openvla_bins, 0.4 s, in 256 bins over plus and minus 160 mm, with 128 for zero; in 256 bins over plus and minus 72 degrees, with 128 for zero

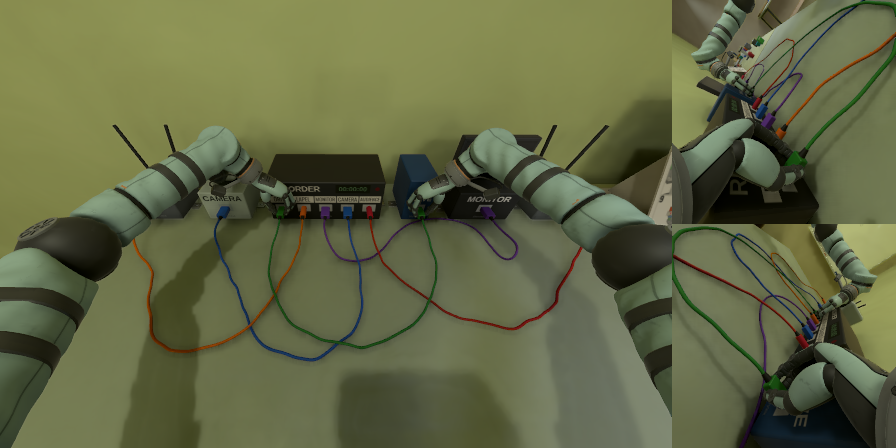R 229 -33 603, 0 62 79, -100 3 -2, 13, tips 16 27 104, 20 53 106, 3 53 106. L -149 -37 605, 0 62 78, -100 -5 4, 13, tips 18 -26 104, 17 -51 106, 4 -51 105. Base. Head 0 32. Camera 448, 0 -72 -69

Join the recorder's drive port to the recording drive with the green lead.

129 126 130 128 127 127 0 128 128 128 128 128 128 128 128 128 128 128 128 128 128 128 0 128 128 128 128 128 128 128 128 128 128 128 128 128 128
